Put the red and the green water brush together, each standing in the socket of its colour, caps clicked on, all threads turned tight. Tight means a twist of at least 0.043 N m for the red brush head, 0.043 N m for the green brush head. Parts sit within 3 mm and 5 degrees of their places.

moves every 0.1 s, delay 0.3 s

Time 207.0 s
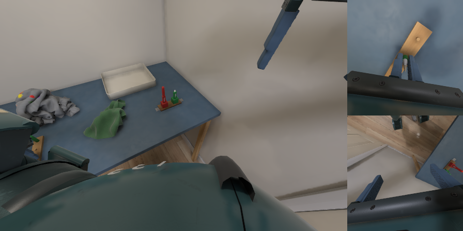C550 R551527295500600500406500535110e606486245 L353630301500600500431500428013e372540238 E520550

L509458505500497500500
L517453510500496500500
L525453516500495500500e501490498
L532457520500494500500e499495504
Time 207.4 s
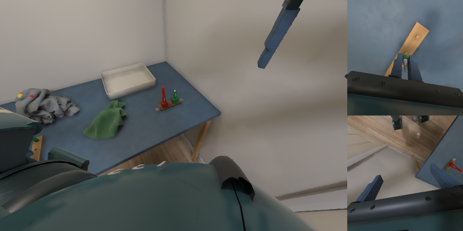C550 R551527295500600500406500535110e606486245 L355620302500600500432500427013e373538235 E520550

L537462523500494499500
L541468525500494499500
L544472527500494499500
L546476528500494500500
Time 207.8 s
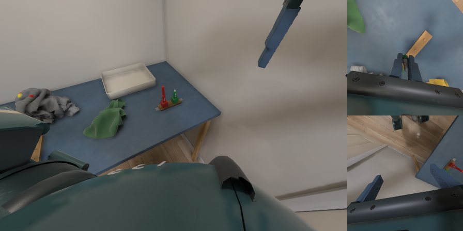C550 R551527295500600500406500535110e605486245 L366600309499600500438500422013e373533234 E520550

L547480528500493500500e495504537
L548483529500493500500
L548485529500493499500
L548488529500493499500
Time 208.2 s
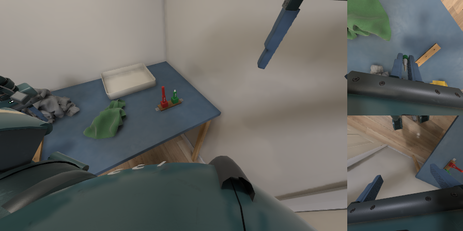C550 R551527295500600500406500535110e606486245 L385588320499600500445499417013e371532244 E520550

L549490529500493500500
L550491529500493500500
L550493530500493500500
L550495530501493500500
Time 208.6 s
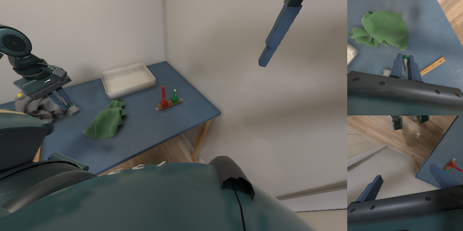C550 R551526295500600500406500535110e605486245 L404582331500600499453499412013e370533264 E520550

L550497530501493500500e523505552
L549498529500493499500e527503549
L549500529500493500500e531503547
L550502529501493500500e535503544
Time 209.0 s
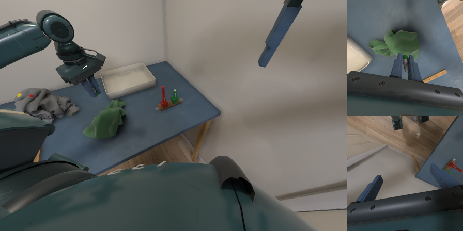C550 R551526295500600500406500535110e605486245 L426579343499600499463499407013e377537288 E520550

L550503529501493500500
L549505529501493500500
L548507529501494500500
L549509529501494500500
